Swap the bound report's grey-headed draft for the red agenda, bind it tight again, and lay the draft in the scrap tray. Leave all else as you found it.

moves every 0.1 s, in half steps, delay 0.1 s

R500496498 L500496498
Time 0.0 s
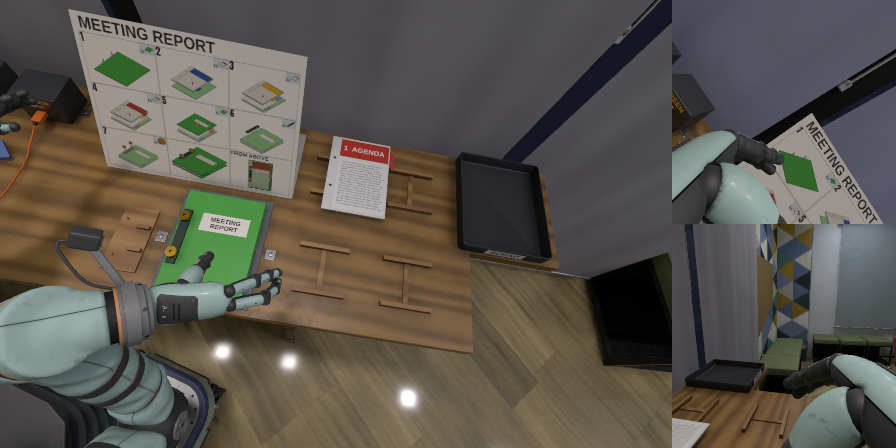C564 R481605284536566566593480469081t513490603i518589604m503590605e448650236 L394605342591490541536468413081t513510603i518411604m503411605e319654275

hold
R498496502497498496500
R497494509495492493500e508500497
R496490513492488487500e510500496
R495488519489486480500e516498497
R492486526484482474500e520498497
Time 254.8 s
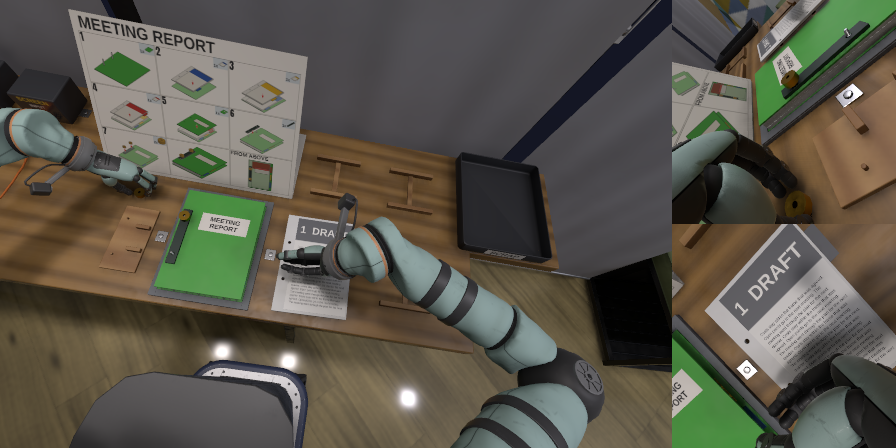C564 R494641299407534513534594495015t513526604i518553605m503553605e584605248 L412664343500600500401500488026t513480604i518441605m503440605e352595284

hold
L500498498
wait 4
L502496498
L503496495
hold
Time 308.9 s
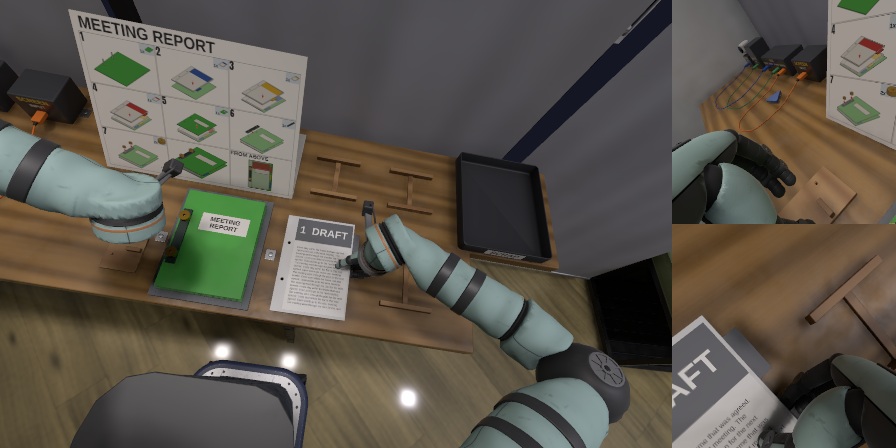C564 R523662303428569508568572492007t513529604i518550604m504548605e587599246 L430634317506598520595500469031t513483604i518439606m503439605e388552300

R498494498503500530500
R498492498503500530500i500499500
R498492498505500528500t500503500
R498492498504500524500m500497499
R496492499503500518500t500503499i500499500
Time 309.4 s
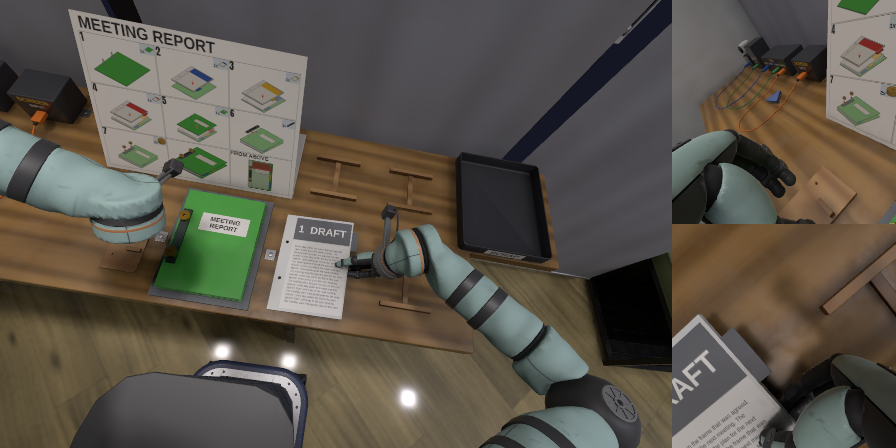C564 R523661303412546510546589495004t513530604i518549604m504546605e589603238 L430634317506598520595500469031t513483604i518439606m503439605e388552300

R498494498t501504499i500498500m500496499
hold
hold
Rt500504499m500496498
R498496498500500502500t500503499m500497499
R498496498501500504500t500501500m500499500
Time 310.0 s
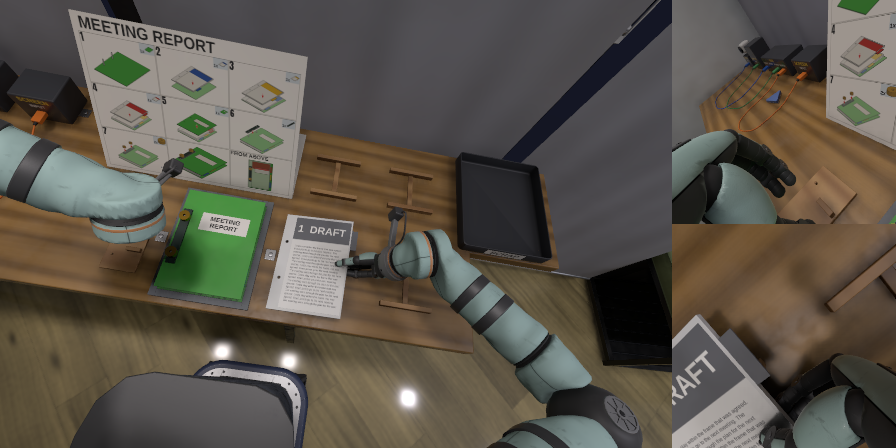C564 R522660303409541510541591496003t513531604i518547604m503545605e590603237 L430634317506598520595500469031t513483604i518439606m503439605e388552300

R498494498501500508500t500499500i500501500m500501500
R498490498500500514500t500498500i500502500m500501500
R498486500501500520500t500498500i500503500m500502500
R498486500504500522500t500497500i500503500m500503500
R498486500504500522500i500503500m500503499
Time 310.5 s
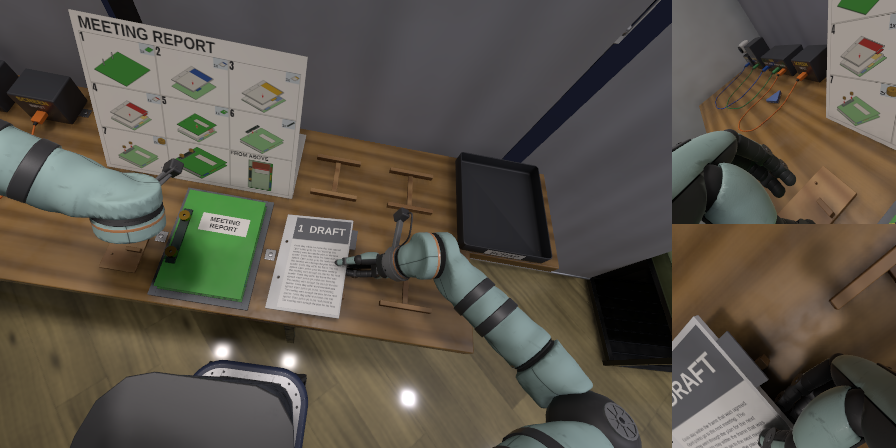C564 R522658304405529511529596497007t513529604i518549604m503548606e590605234 L430634317506598520595500469031t513483604i518439606m503439605e388552300

R498488498503500516500i500501500m500503499
R500492498502500510500
R498494498501500506500
R498496498m500499500
hold
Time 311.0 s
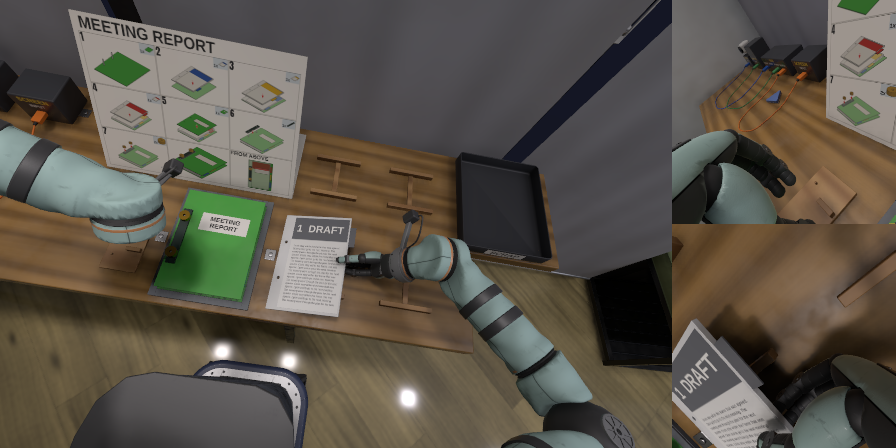C564 R522656304402518511518598498012t513527604i518551604m503551605e590607232 L430634317506598520595500469031t513483604i518439606m503439605e388552300

hold
R498498498t500501501i500501501m500498500
R498500498t500503501i500499501m500495500
R500502498i500498501
R500504498t500505500i500496500m500495500
Rt500506500i500495500m500494500
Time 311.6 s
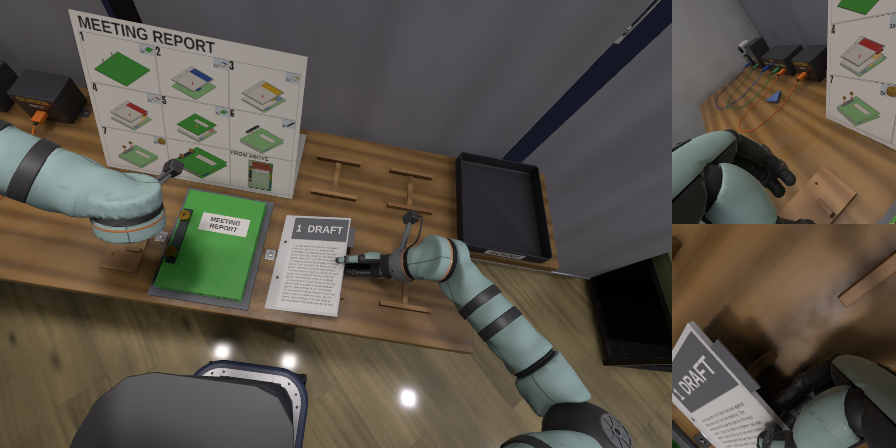C564 R522657304402518511518598498008t513529605i518551605m503548606e590608232 L430634317506598520595500469031t513483604i518439606m503439605e388552300

R498500498i500495500m500499500
Rt500500499i500495500
Rt500502499i500495500m501498499
Rt501516494i499492496m501492496
Rt503529487i498485492m501488495
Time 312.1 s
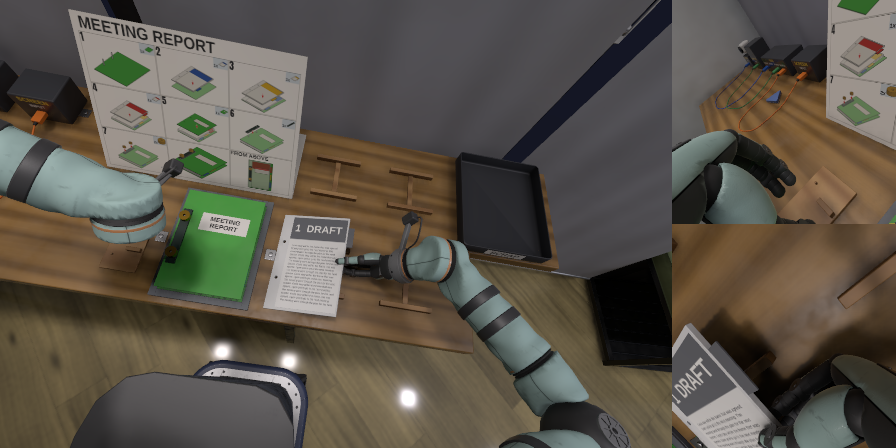C564 R522658304402518511518598498003t513530605i518546606m503546606e589608232 L430634317506598520595500469031t513483604i518439606m503439605e388552300

Rt505537479i498479487m501486493
hold
R500494498i495481489
R500488498501500504500
R498480498502500510500
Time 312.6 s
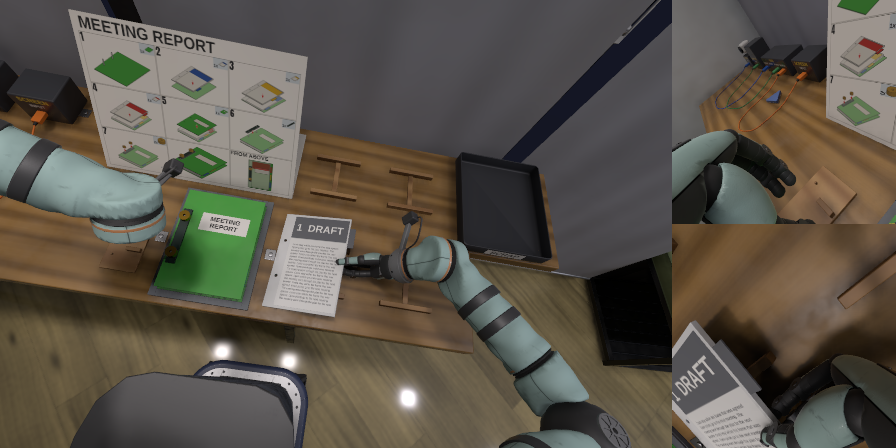C564 R522657304402517511517598499000t512533605i517544605m501544606e590608232 L430634317506598520595500469031t513483604i518439606m503439605e388552300

R498472498501500516500e496514490
R500466498501500520500e498514488
R498468498503500518500
R498476498502500514500
R498484498501500508500i499479488m503489494
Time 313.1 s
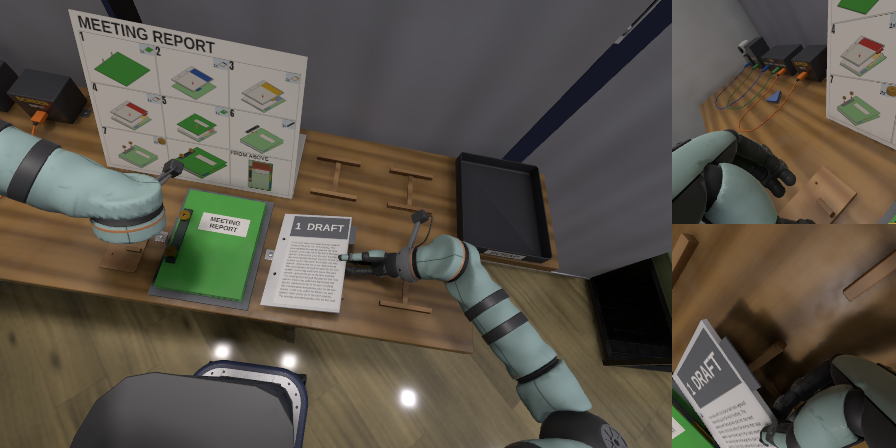C564 R522650304401504511504600500000t513533605i517545605m501543605e590610229 L430634317506598520595500469031t513483604i518439606m503439605e388552300

hold
hold
hold
B500497501
B499490506
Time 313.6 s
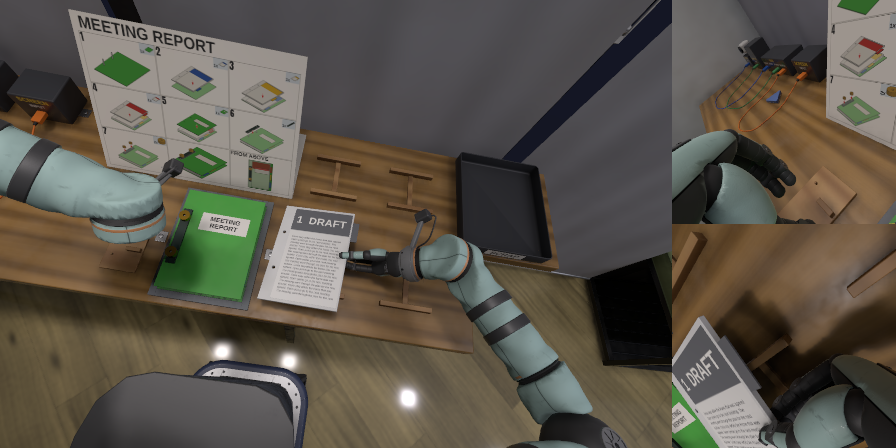C564 R522649304401501511501600500000t514533605i518544605m505544606e590610229 L430634317506598520595500469031t513483604i518439606m503439605e389552300

B498479512
R505498495500500502500 B497468517
B497458522
B496449527
R504498499 B496443531
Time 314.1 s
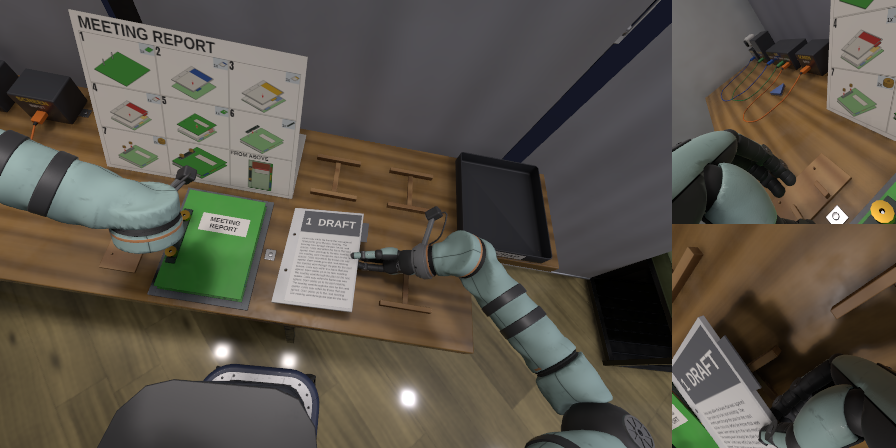C564 R532649304400501505501600500000t514533605i518544605m505544606e607610234 L438634312505598521597500475031t513483604i518439606m503439605e401552290

B496439533
B495437534
B495436535
B496437534
B496440532
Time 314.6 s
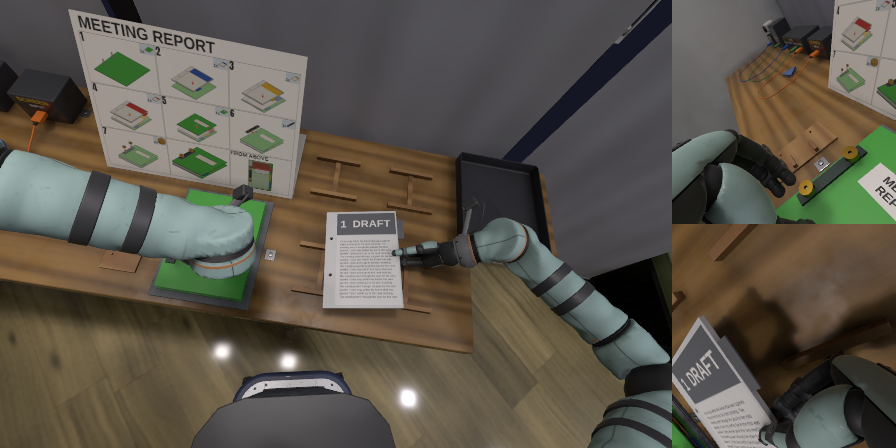C564 R553649307400500492500600500000t514533605i518544605m505544606e636610248 L459634302502598521599500488031t513483604i518439606m503439605e424552276

B496446529
B496453526
B497461521
B498471515
B499482510
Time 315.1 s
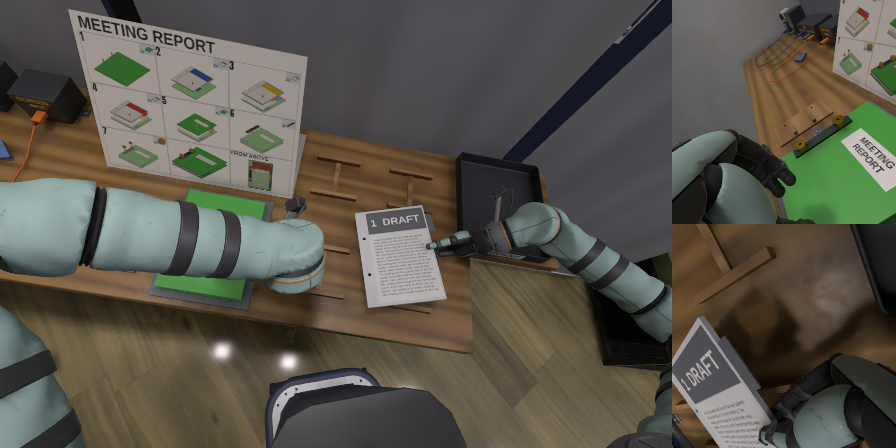C564 R568649311402500483500600500000t514533605i518544605m505544606e653610258 L475634297500598521600500497031t513483604i518439606m503439605e439552269

hold
hold
hold
hold
hold
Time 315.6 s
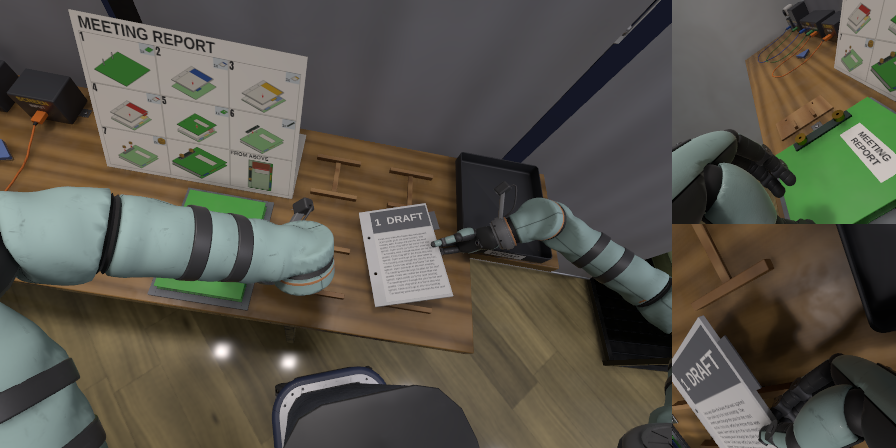C564 R569649312402501481501600500000t514533605i518544605m505544606e656610261 L476634297500598521600500499031t513483604i518439606m503439605e443552268

hold
hold
hold
hold
R509494503
